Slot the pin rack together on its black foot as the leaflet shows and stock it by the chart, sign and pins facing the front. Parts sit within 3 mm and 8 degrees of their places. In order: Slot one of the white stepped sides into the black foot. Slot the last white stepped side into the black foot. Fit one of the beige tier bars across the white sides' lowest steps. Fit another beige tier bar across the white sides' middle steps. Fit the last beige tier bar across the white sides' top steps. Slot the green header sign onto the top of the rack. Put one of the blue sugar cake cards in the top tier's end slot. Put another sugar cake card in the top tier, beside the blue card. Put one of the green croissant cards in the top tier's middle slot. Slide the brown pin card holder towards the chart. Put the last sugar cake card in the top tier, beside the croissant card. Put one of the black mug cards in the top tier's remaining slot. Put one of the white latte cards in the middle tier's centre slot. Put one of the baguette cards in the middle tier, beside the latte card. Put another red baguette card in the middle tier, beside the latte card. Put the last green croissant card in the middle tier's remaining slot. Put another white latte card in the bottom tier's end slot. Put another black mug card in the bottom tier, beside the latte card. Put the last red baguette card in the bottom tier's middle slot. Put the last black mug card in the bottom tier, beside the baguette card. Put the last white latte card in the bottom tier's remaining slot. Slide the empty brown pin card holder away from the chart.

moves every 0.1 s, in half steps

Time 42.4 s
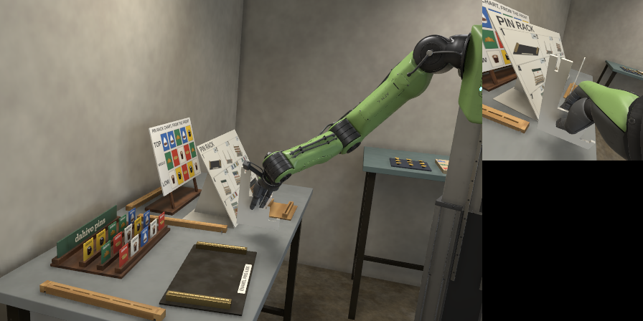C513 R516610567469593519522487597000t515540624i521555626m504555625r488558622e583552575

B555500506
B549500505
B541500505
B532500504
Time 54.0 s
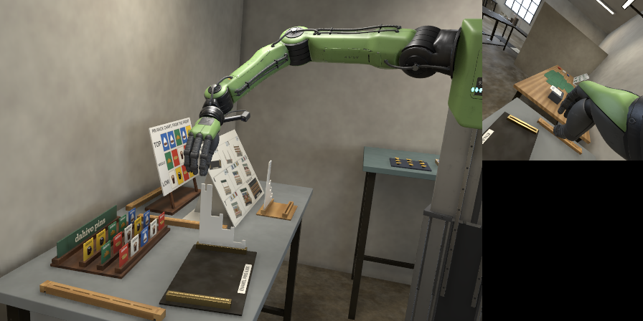C513 R482566503491596473482472406024t515527625i521566626m504566625r488567622e541488568

R514470502501466504500
R516470502501464506500
R519468503499464506500
R517468504499466504500
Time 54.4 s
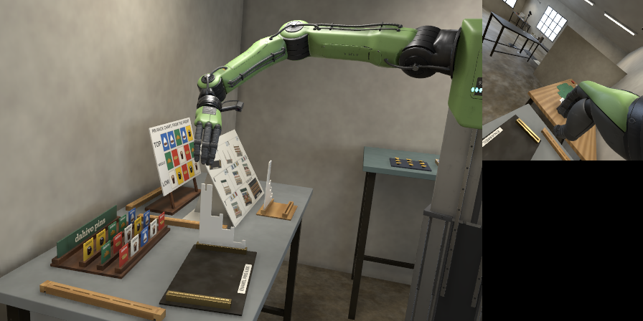C513 R485559504494595471509471405024t515527625i521566626m504566625r488567622e539484565

R519468503499466504500
R519466503497466506500
R517468506497466506500
R519468505499466506500
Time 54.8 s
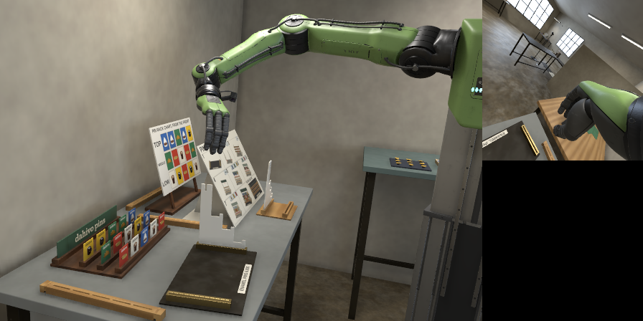C513 R489552505497595468534471411024t515527625i521566626m504566625r488567622e538480562

R519468505499466506500
R519466503499466504500
R519466505499466504500
R519466505497466505500
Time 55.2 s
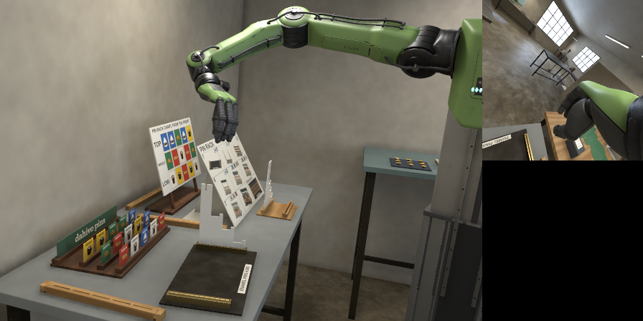C513 R493545506502594466557472423024t515527625i521566626m504566625r488567622e536476558

R517468506497466505500
R517468504497466505500
R517468504499466504500
R519468503498464502500
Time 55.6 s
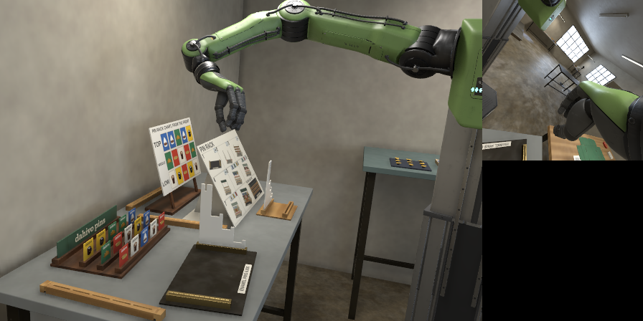C513 R497538507507594465576473441024t515527625i521566626m504566625r488567622e535472553

R517466504496464503500
R517466504496466501500
R517466504496466501500
R516468502496466499500
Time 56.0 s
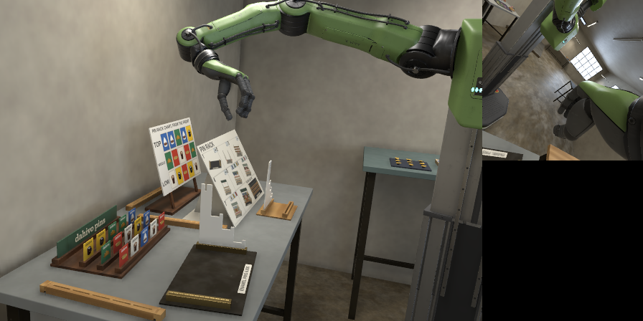C513 R500530508515592465589472464024t515527625i521566626m504566625r488567622e534468546

R514470500496470499500
R512476500498478498500
R508486501498488498500
hold
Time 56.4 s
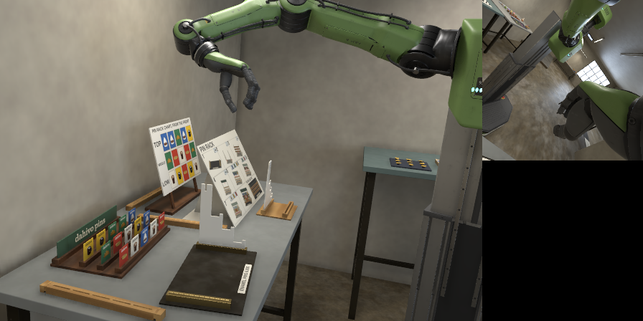C513 R502526508521591465593470478024t515527625i521566626m504566625r488567622e533466541

hold
hold
hold
B496500506
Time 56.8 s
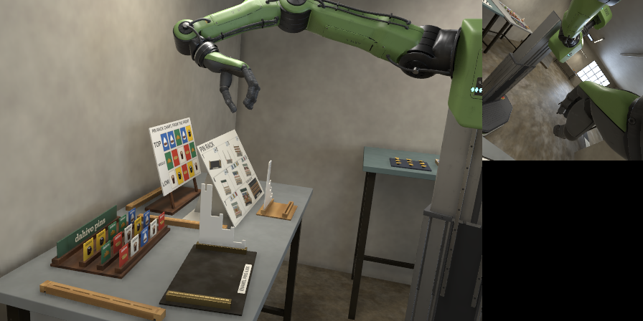C513 R502526508521591465593470477024t515527625i521566626m504566625r488567622e533466541

B488500517
B480499530
R506498501 B472499542
B465498551
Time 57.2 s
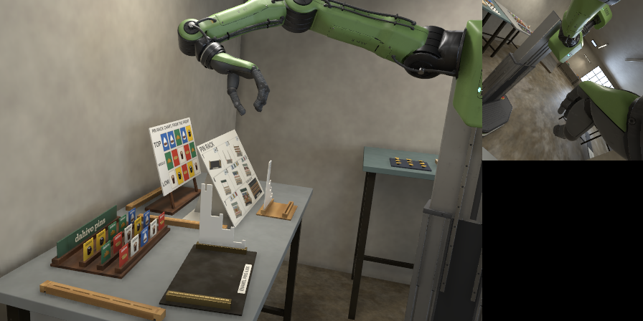C513 R509526500525591468594470487024t515527625i521566626m504566625r488567622e536466537

R504498500 B459498560
R502498500500498500500 B455497567
B451497572
B449496575
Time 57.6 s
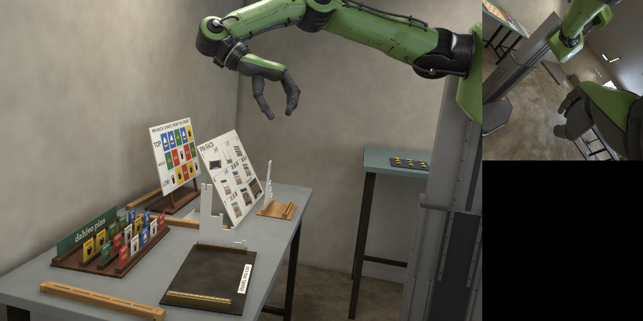C513 R526526486531591474595470507024t515527625i521566626m504566625r488567622e543466528

R500500500 B448496576
B448496575
R500500500 B450497571
B454497566
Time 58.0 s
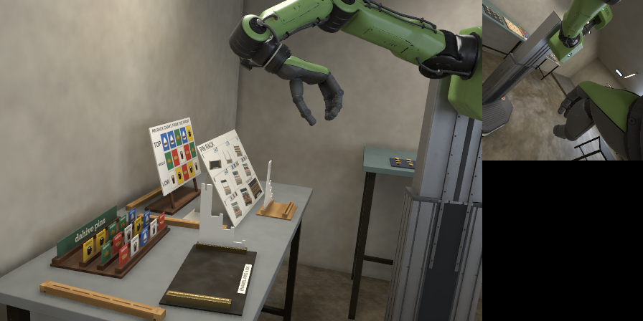C513 R547526477536591482591470529024t515527625i521566626m504566625r488567622e554466521

B459497560
B465498552
R497502496 B472498541
B480499530
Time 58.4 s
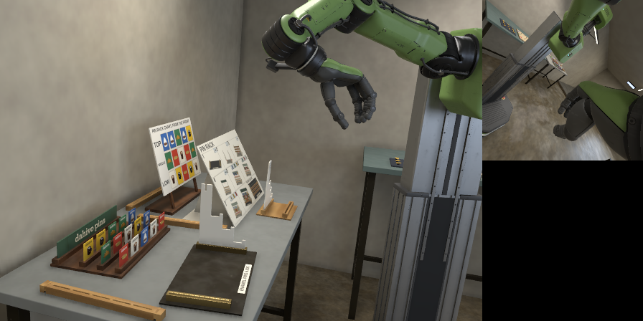C513 R561526472538592487586470542024t515527625i521566626m504566625r488567622e563466517

B487499517
R497500498
B495499495
B488500483
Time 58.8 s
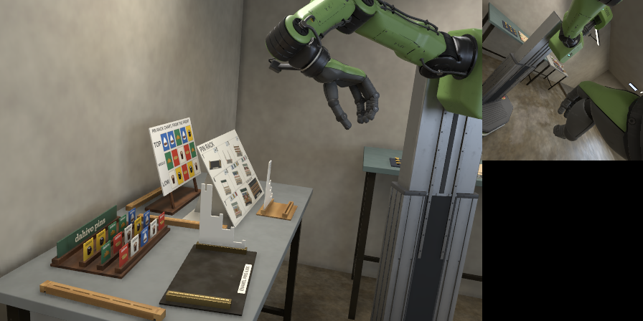C513 R561526474538592488585470543024t515527625i521566626m504566625r488567622e564466519

R501500503 B479500469
R499496513 B471501456
R496496514498502499500 B464501444
R497498510 B459502435
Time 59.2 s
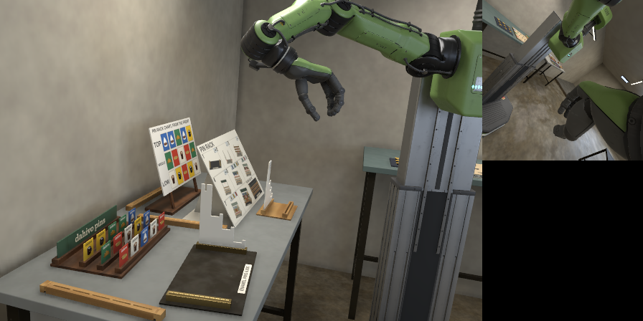C513 R549526505536591482590470530024t515527625i521566626m504566625r488567622e558466544

B454503427
R502498501 B450504422
B448504421
B448504421
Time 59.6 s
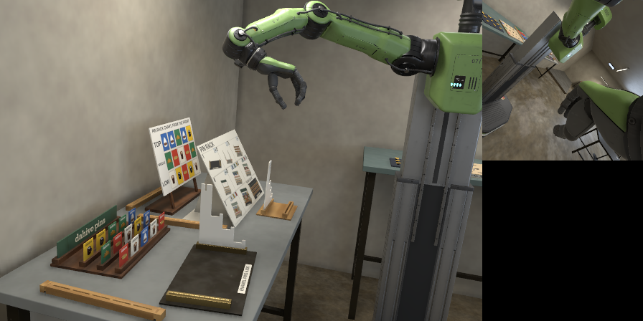C513 R536526558532591474595470509024t515527625i521566626m504566625r488567622e555466593

B449504422
B451504425
B454504432
B459503440
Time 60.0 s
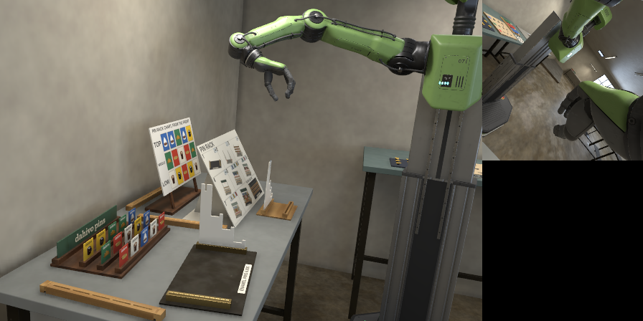C513 R537526611525591468595470488024t515527625i521566626m504566625r488567622e562466641

B465502450
R502500492 B472502461
B480501472
B489501485
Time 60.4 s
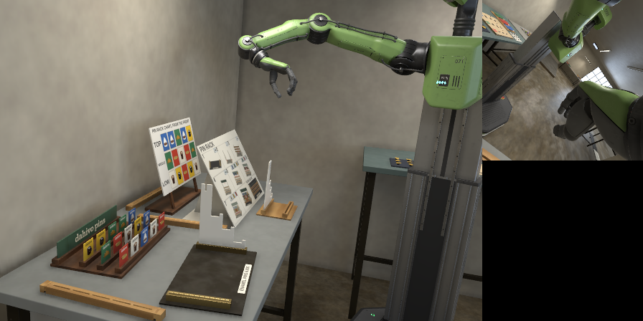C513 R542526637521591465593470478024t515527625i521566626m504566625r488567622e572466668

R497502490
R497502490
hold
hold
